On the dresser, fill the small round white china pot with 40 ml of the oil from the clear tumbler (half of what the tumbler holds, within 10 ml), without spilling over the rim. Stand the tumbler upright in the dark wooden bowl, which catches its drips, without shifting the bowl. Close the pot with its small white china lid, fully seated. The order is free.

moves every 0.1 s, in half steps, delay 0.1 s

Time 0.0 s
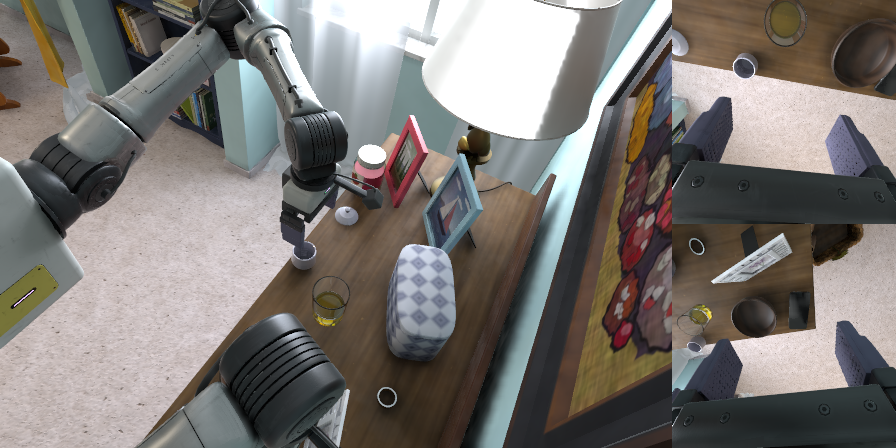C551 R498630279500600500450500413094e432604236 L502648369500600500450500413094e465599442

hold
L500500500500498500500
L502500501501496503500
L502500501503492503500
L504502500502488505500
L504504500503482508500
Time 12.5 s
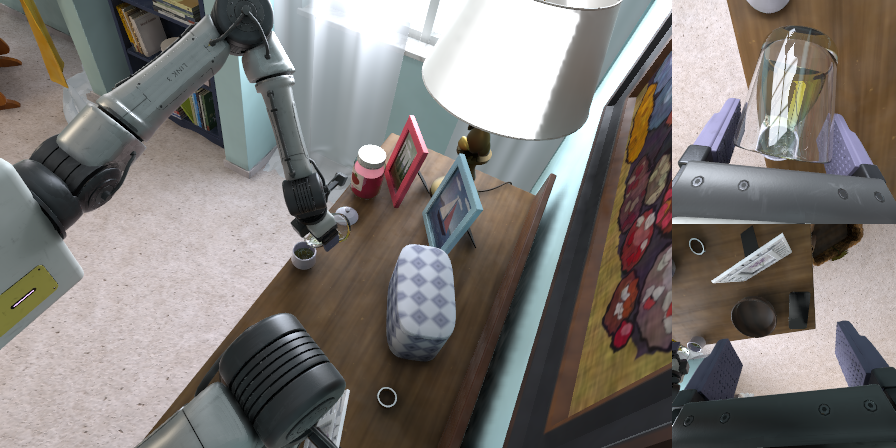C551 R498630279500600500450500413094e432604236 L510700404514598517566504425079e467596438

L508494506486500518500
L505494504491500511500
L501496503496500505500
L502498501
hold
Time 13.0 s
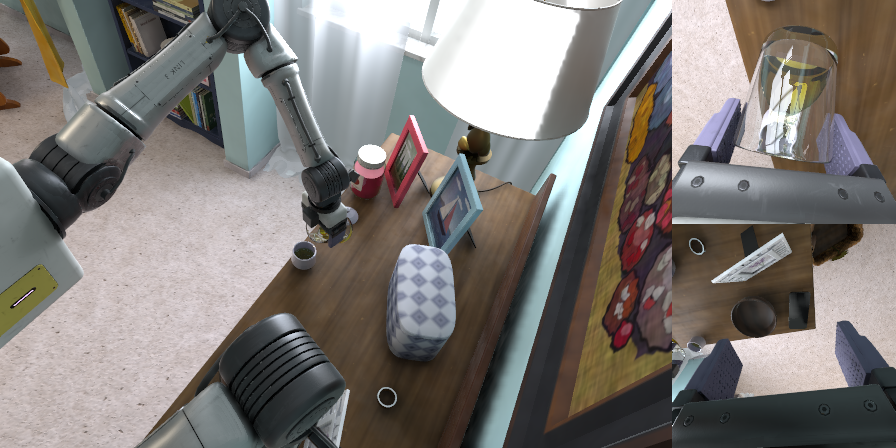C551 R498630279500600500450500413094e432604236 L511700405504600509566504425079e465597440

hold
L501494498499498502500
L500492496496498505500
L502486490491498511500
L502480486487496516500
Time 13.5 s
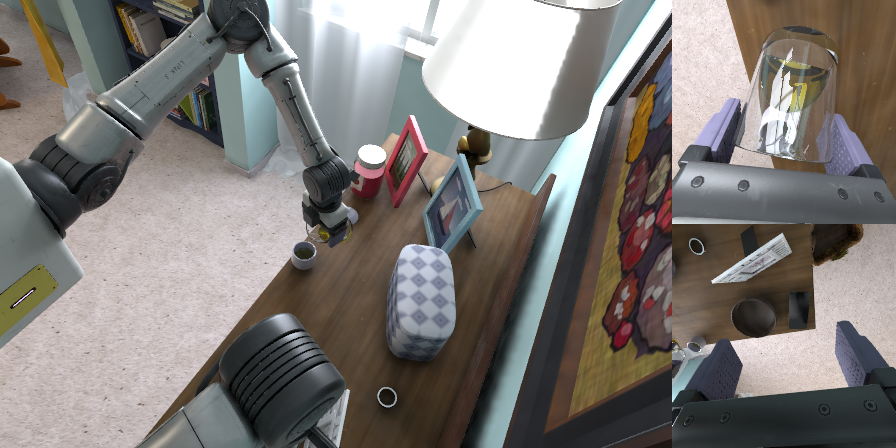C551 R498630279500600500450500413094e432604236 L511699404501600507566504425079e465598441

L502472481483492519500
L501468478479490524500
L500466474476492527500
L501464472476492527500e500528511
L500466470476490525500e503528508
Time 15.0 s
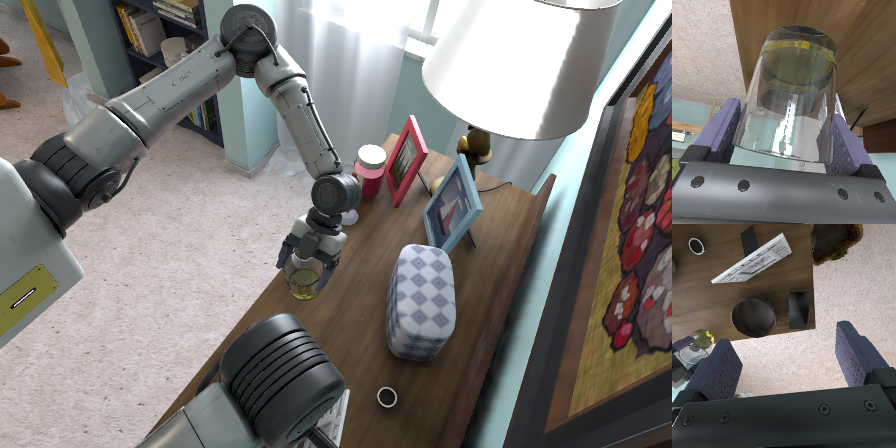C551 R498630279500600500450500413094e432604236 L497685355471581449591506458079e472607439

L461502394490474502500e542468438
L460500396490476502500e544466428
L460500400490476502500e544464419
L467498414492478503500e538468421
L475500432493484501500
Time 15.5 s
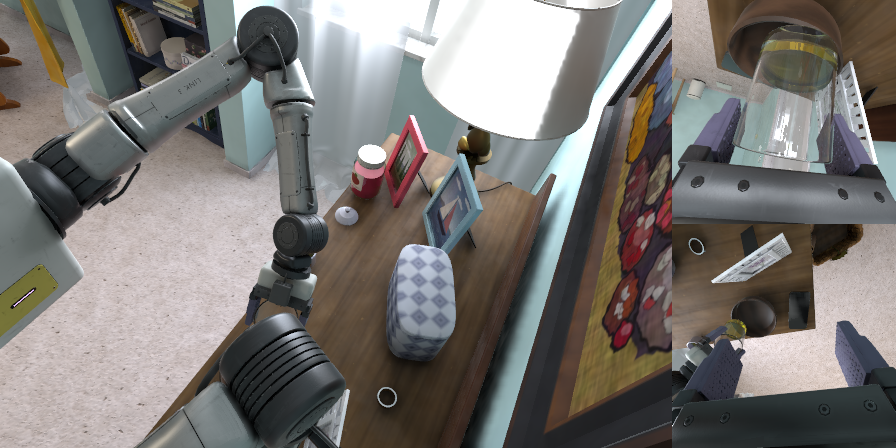C551 R498630279500600500450500413094e432604236 L487686331481576438597506477079e483598420

L483498454496490500500
L490500472497494501500
L497498488498496499500
hold
hold
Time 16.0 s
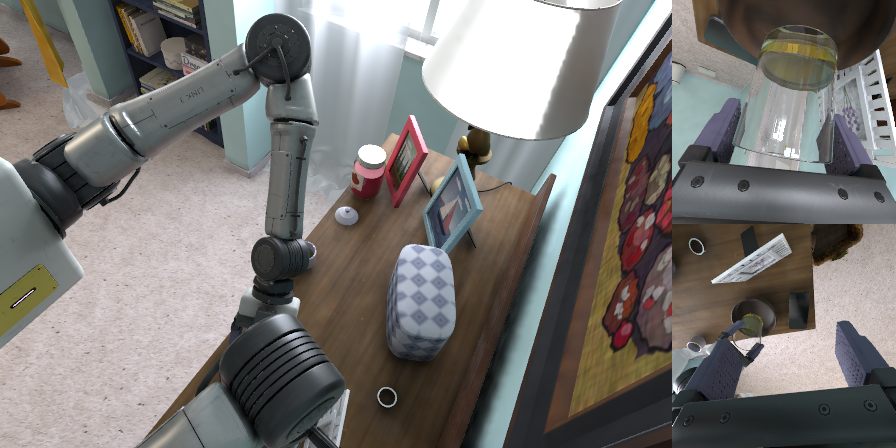C551 R498630279500600500450500413094e432604236 L484686322485574435599506484079e486595411

hold
L500508500
L500522500
L499540502
L500554504
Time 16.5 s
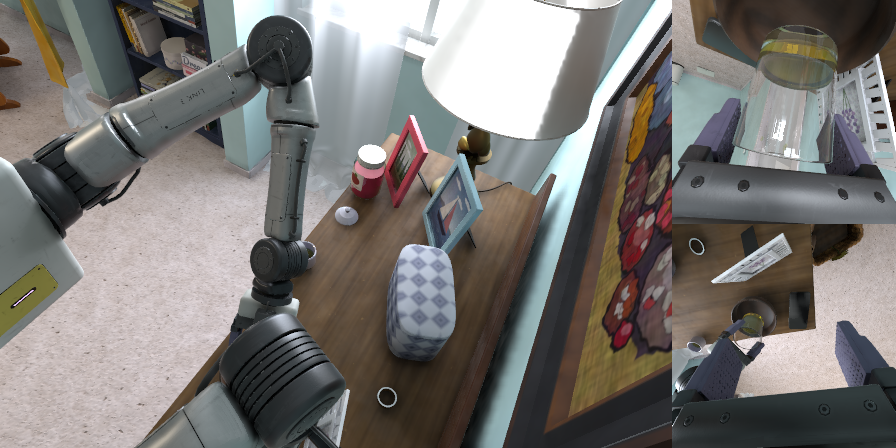C551 R498630279500600500450500413094e432604236 L484690322485574435599506484079e489598410

L498558504
L499552502
L501540503
L501526503
L502514501
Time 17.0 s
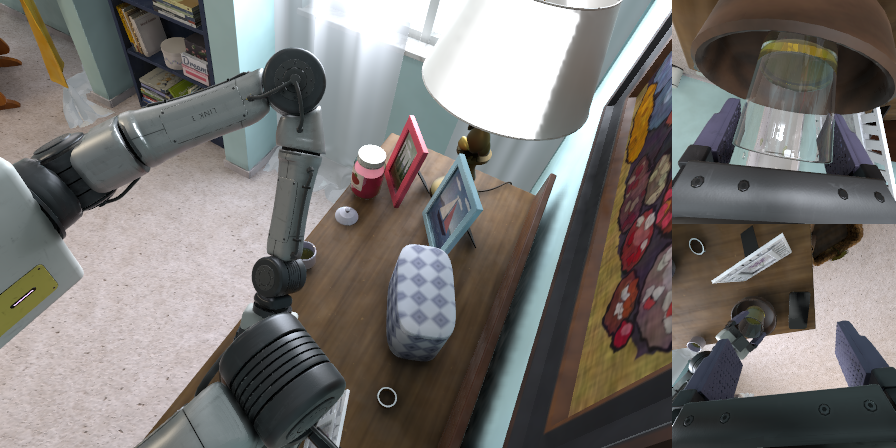C551 R498630279500600500450500413094e432604236 L484702322485574435599506484079e493608407

L500508500500500500510
L500504500
L500502500
hold
hold
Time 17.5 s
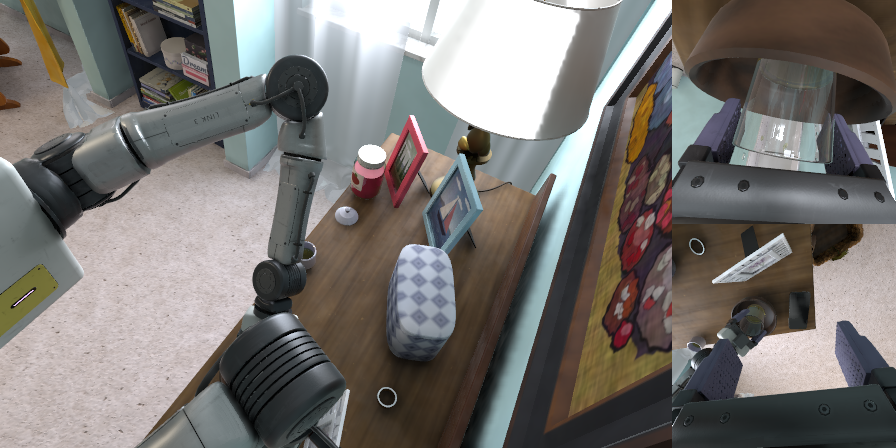C551 R498630279500600500450500413094e432604236 L484704322485574435599506484081e493608407

hold
hold
hold
L499496502500500500505
L500488504
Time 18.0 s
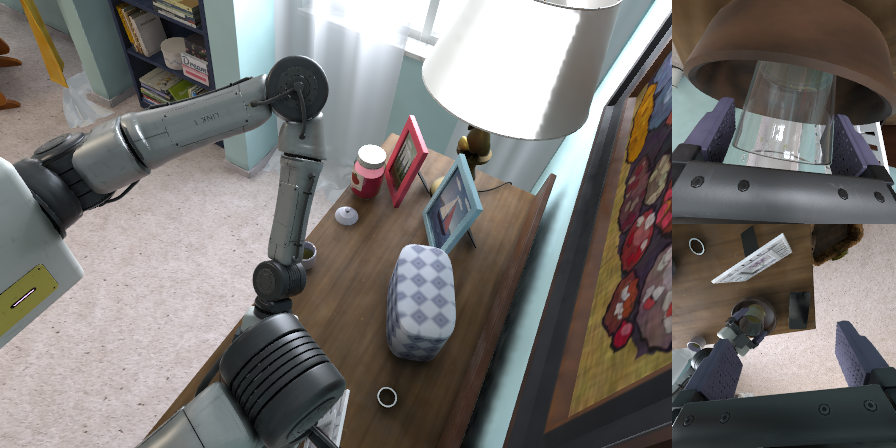C551 R498630279500600500450500413094e432604236 L484704322485574435599506484094e493608407

L501474507
L504462515
L509454530503504499500
L513452545505508498500
L521462563511512494500
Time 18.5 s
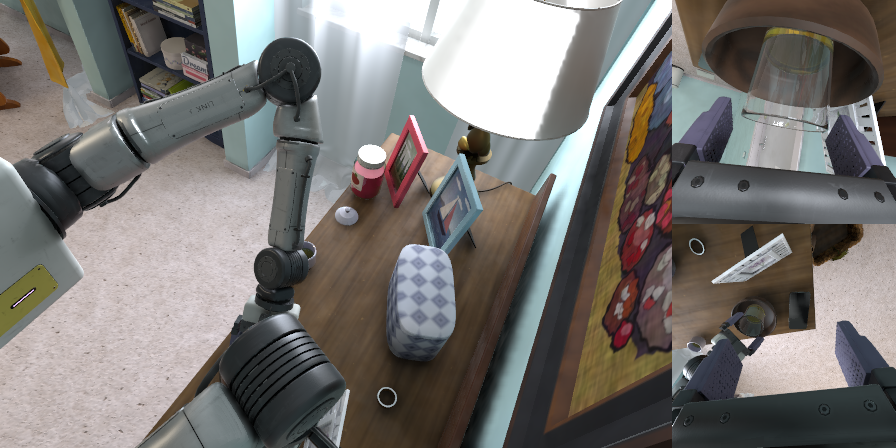C551 R498630279500600500450500413094e432604236 L485694329484576436598505482094e487602417

L527474579515516491500
L533490595518522488500
L537504607523526486500
L539512612525526487500
L541512611525526487500
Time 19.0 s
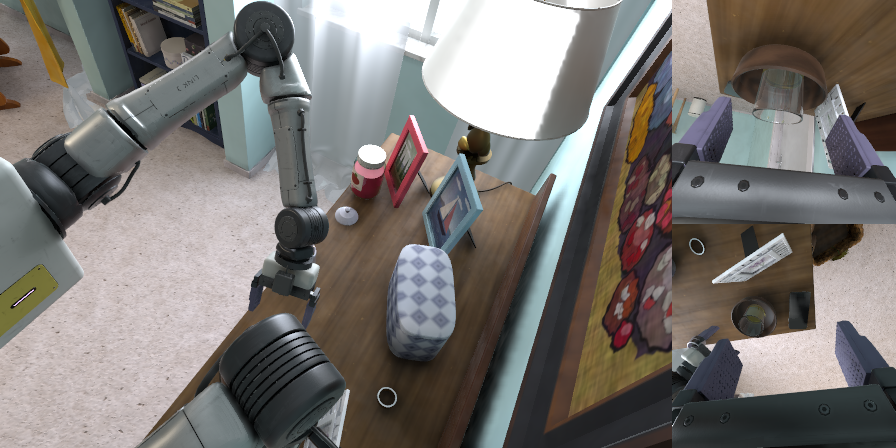C551 R498630279500600500450500413094e432604236 L494691354482587454593500463094e475600433

L543514612525528487500
L542512614526528485500
L544512615526526485500
L544512615526526485500
L544516610524526484500e484486506
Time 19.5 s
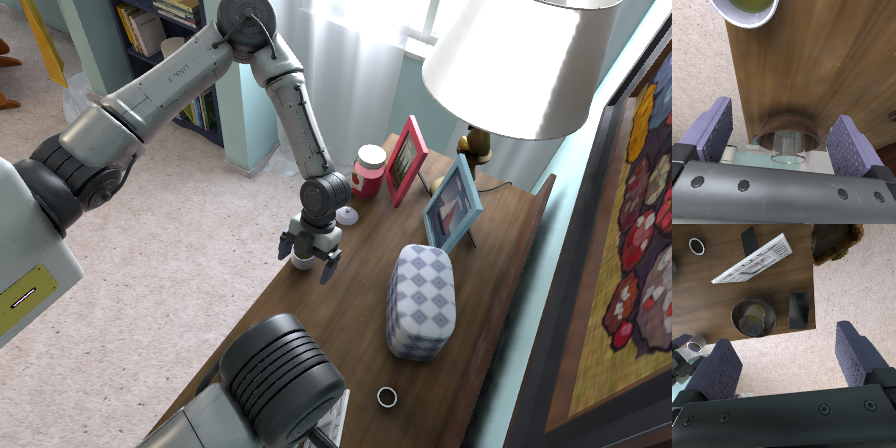C551 R498630279500600500450500413094e432604236 L504694380484596475583499444094e467600440

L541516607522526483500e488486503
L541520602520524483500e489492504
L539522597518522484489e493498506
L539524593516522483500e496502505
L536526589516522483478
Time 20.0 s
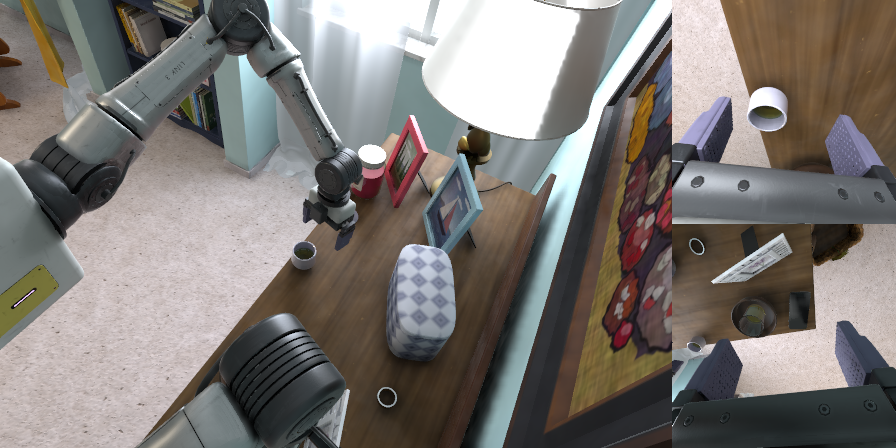C551 R498630279500600500450500413094e432604236 L514699407495600495569499427094e465599442

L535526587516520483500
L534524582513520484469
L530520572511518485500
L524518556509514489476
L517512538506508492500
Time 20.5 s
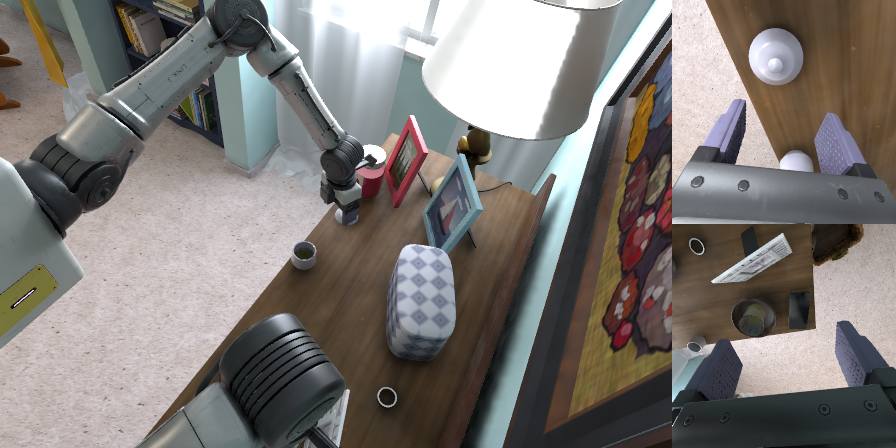C551 R498630279500600500450500413094e432604236 L523706429510599506553500416056e463603445

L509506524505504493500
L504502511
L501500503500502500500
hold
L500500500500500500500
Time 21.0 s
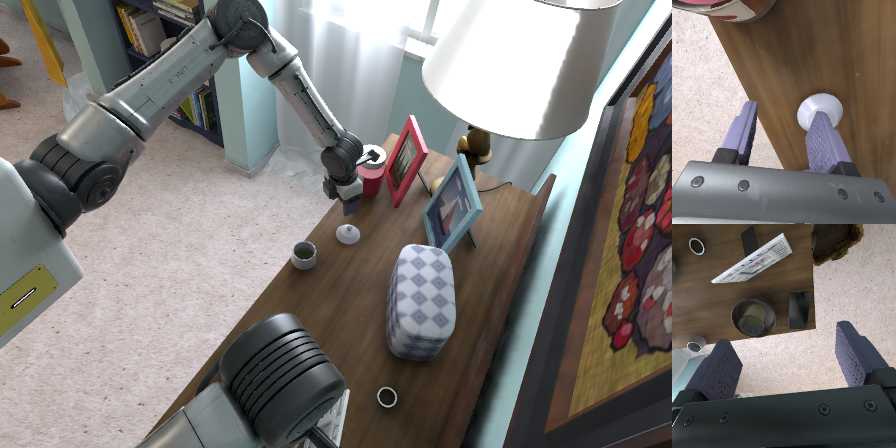C551 R498630279500600500450500413094e432604236 L524707432513599508551500414050e463603445

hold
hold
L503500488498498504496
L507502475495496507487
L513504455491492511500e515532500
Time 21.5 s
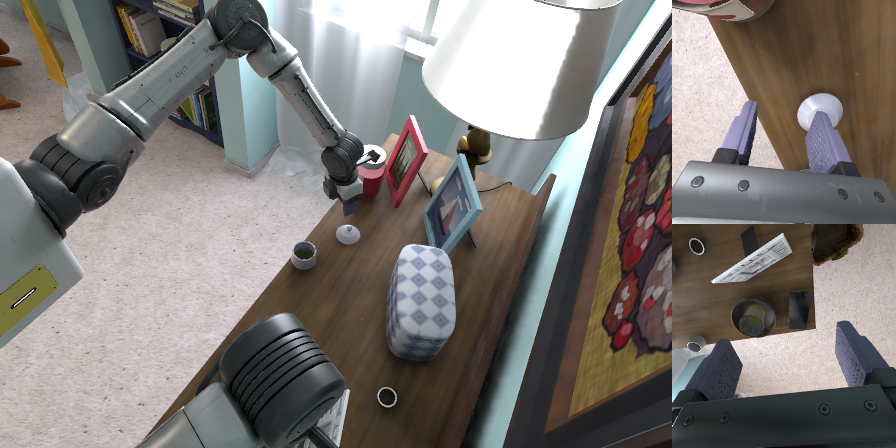C551 R498630279500600500450500413094e432604236 L525707430511599507552500415050e464605445

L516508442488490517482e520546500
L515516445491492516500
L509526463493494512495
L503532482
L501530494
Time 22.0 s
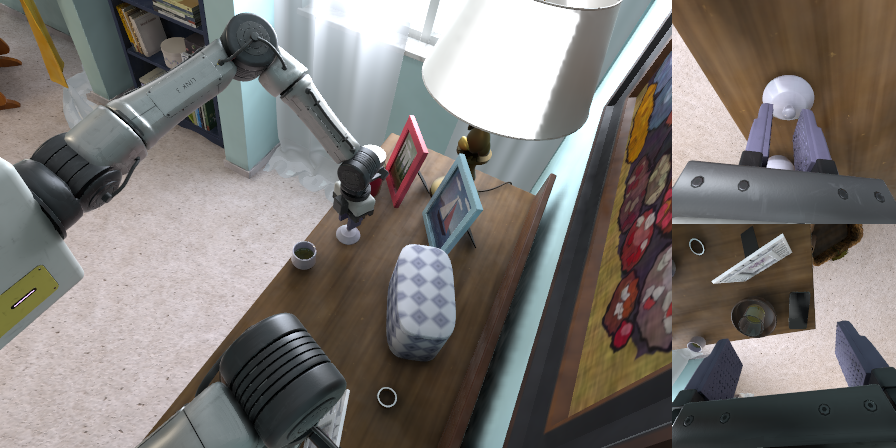C551 R498630279500600500450500413094e432604236 L528711419499600500558500418023e468617445

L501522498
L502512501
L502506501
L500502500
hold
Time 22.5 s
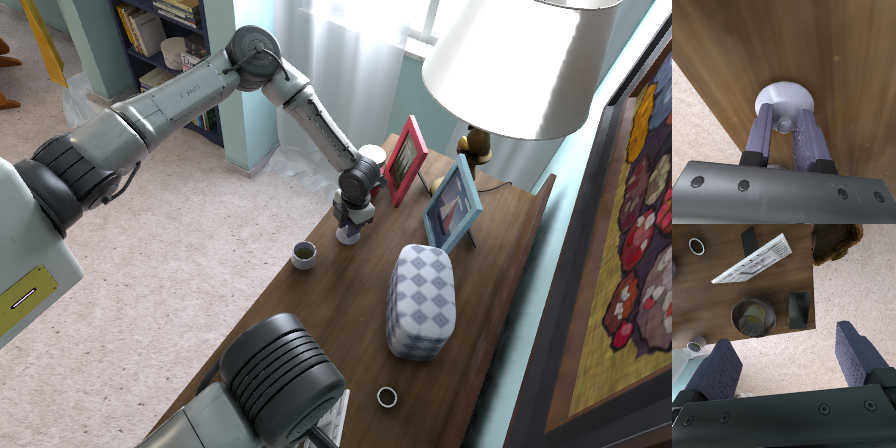C551 R498630279500600500450500413094e432604236 L528715418499600499558500418023e469620445

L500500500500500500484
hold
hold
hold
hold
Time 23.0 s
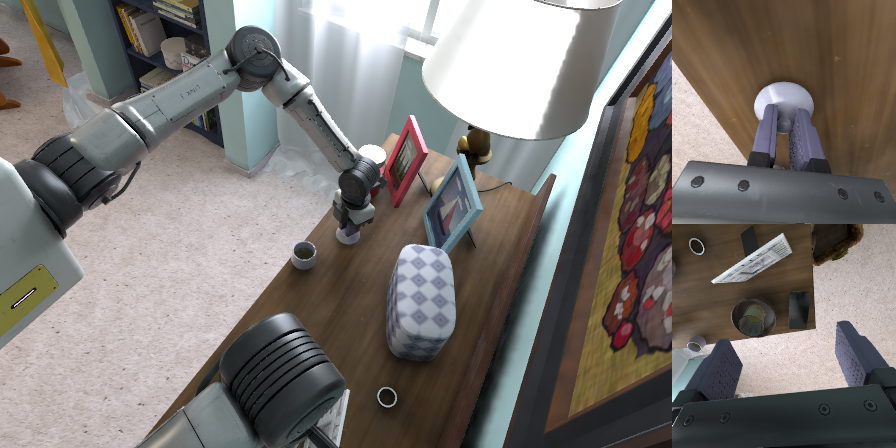C551 R498630279500600500450500413094e432604236 L528715418499600499558500418014e469620445

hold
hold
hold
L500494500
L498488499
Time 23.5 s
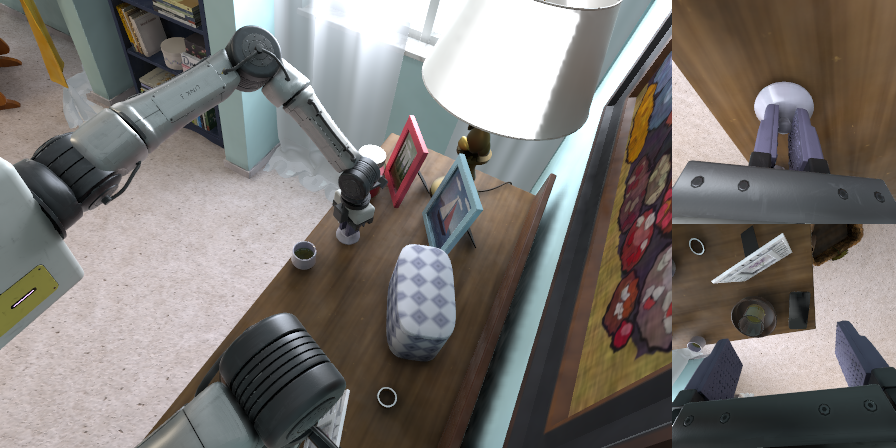C551 R498630279500600500450500413094e432604236 L528715418499600499558500418014e469619445

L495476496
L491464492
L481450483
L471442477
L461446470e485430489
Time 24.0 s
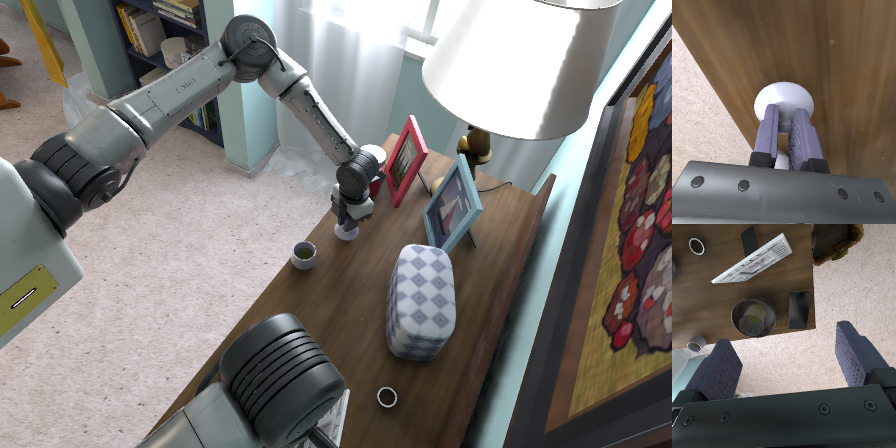C551 R498630279500600500450500413094e432604236 L524704415499600499558500418014e466610445

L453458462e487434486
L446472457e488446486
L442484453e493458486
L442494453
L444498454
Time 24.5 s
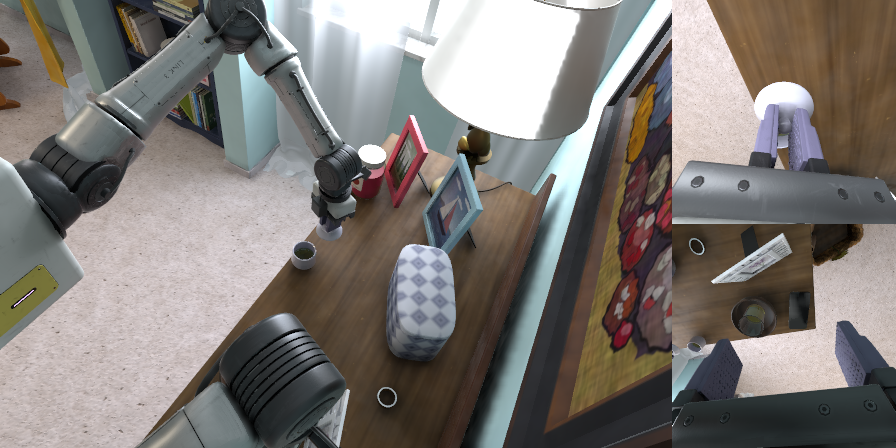C551 R498630279500600500450500413094e432604236 L510698404499600500558500419014e463596442

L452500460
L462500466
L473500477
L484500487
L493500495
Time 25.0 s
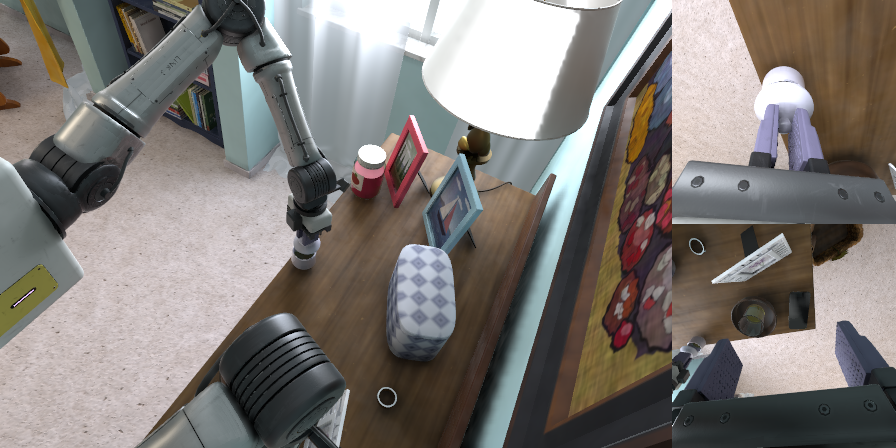C551 R498630279500600500450500413094e432604236 L501698396499600499558500418014e464593439

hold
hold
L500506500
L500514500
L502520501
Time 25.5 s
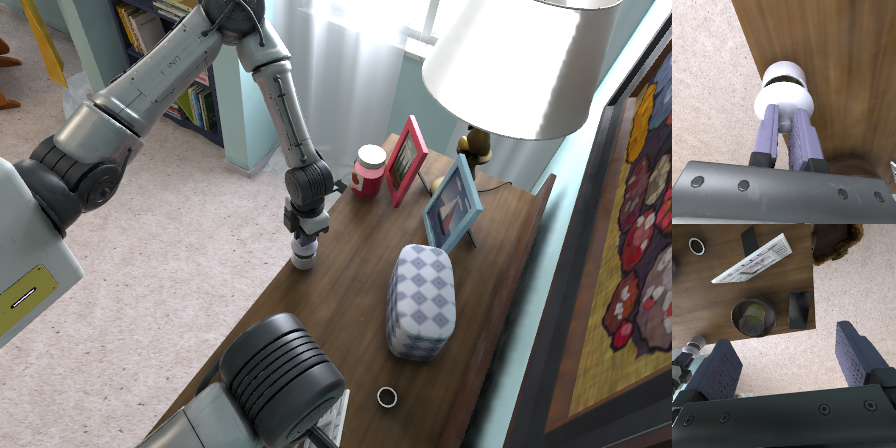C551 R498630279500600500450500413094e432604236 L501699396499600499558500418014e464594440

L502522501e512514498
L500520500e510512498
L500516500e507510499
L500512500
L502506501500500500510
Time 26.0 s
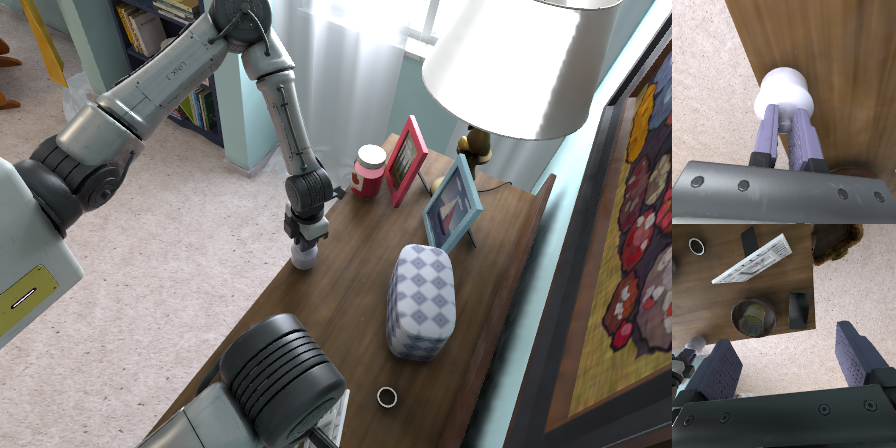C551 R498630279500600500450500413094e432604236 L501704396499600499558500418014e467597439

L502504501500500500507
L500502500
hold
hold
hold
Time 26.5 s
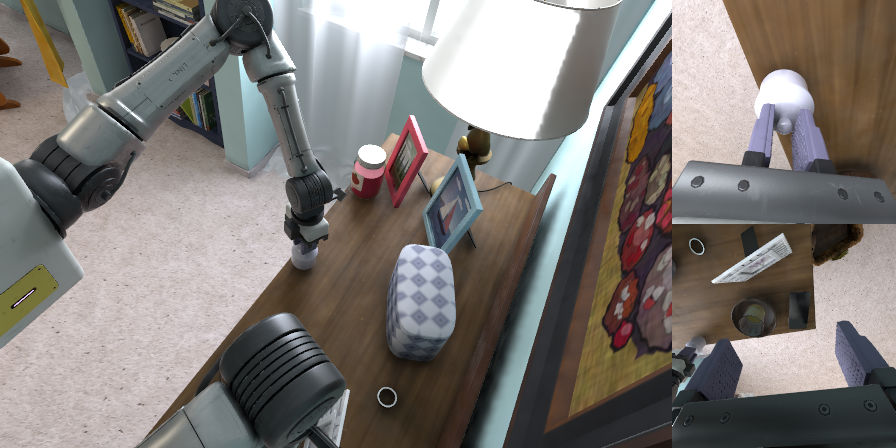C551 R498630279500600500450500413094e432604236 L501704396499600499558500418021e467598439

L500492500500500500521
L498480499500500500540
L490458493500500500540
L482438486500500500540
L474422480500500500540
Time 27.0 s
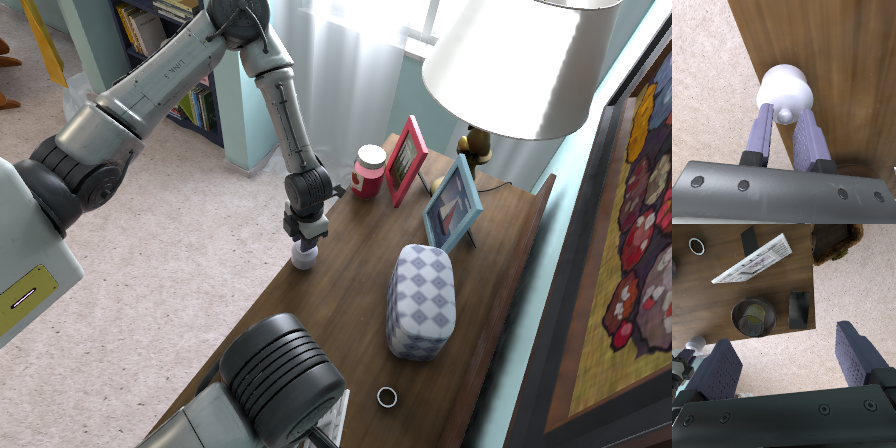C551 R498630279500600500450500413094e432604236 L499698395499600499558500418032e463591439

L466418477500500500540
L471434481500500500534e463446491
L481458488e475466492
L492480494
hold
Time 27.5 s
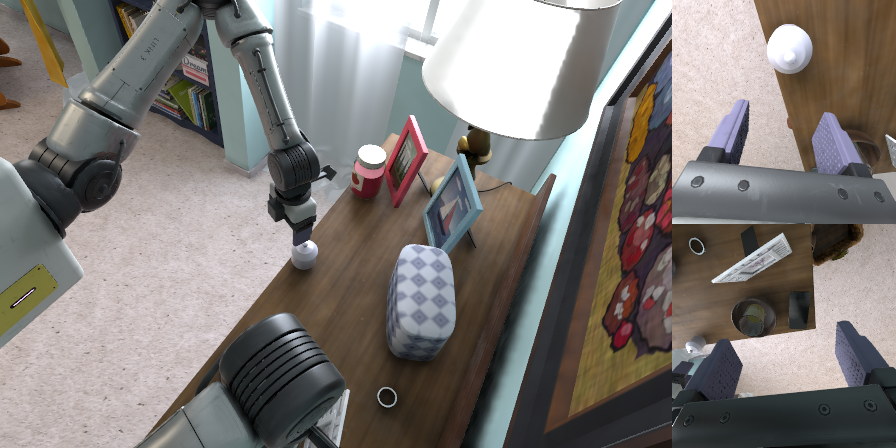C551 R498630279500600500450500413094e432604236 L493681391500600499558500418078e455579437

hold
hold
hold
hold
hold
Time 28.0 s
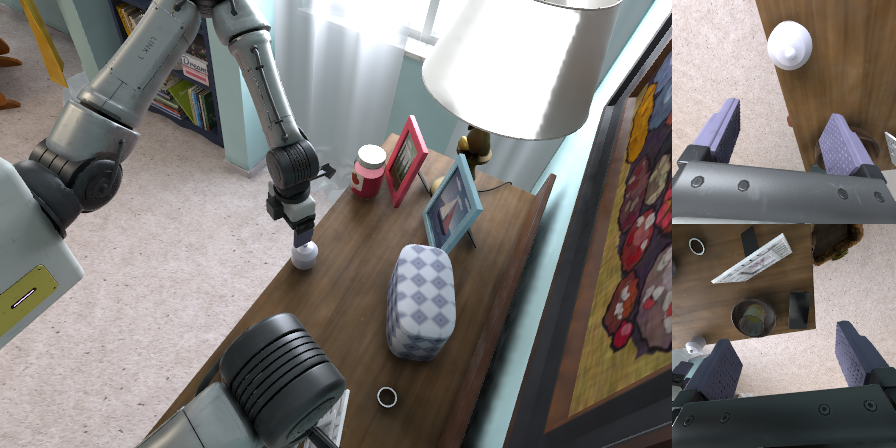C551 R498630279500600500450500413094e432604236 L493681391499600499558500418080e455579437

hold
hold
hold
hold
hold
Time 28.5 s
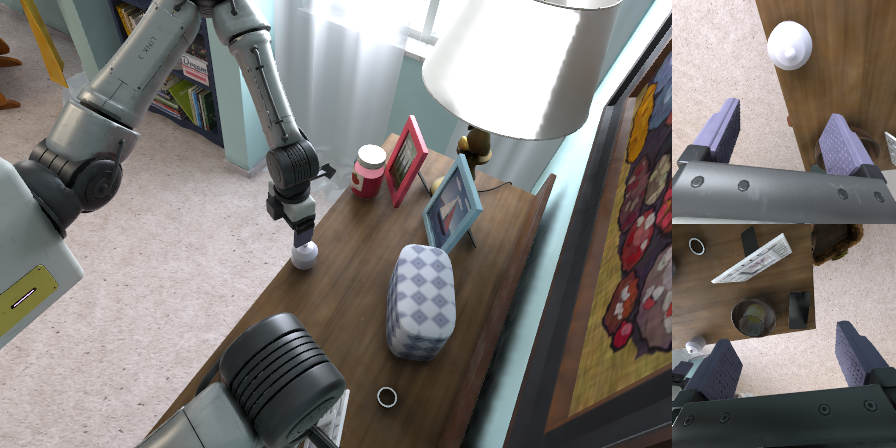C551 R498630279500600500450500413094e432604236 L493681391499600499558500418080e455579437

hold
hold
hold
hold
hold
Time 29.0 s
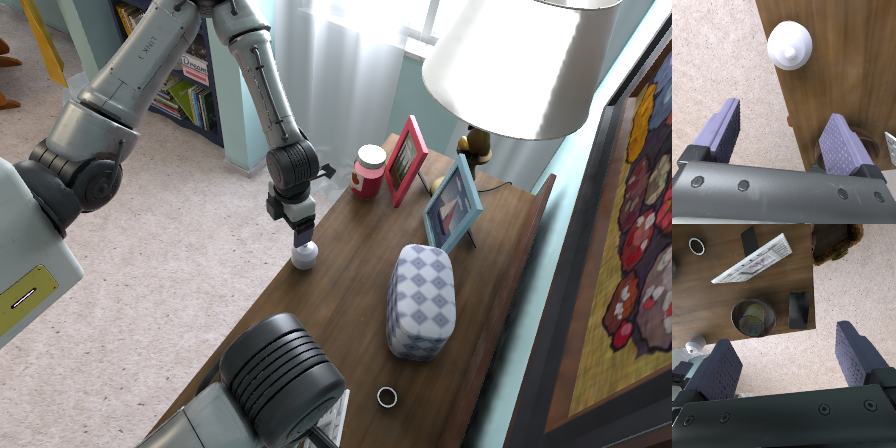C551 R498630279500600500450500413094e432604236 L493681391499600499558500418080e455579437

hold
hold
hold
hold
hold
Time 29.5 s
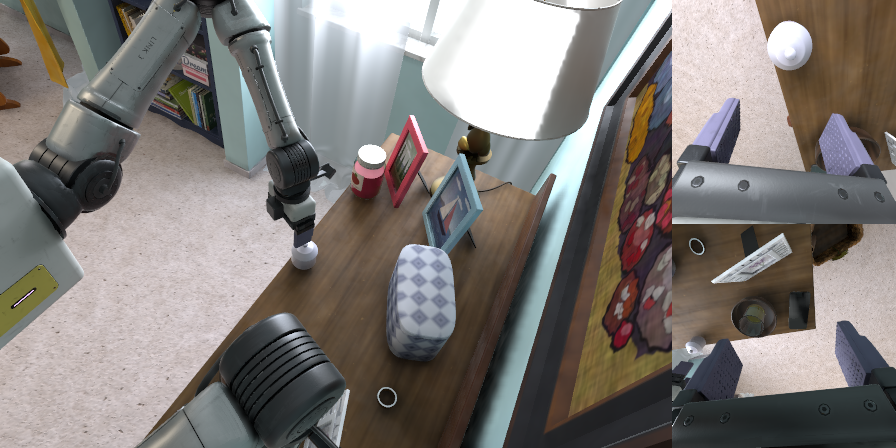C551 R498630279500600500450500413094e432604236 L493681391499600499558500418080e455579437

done
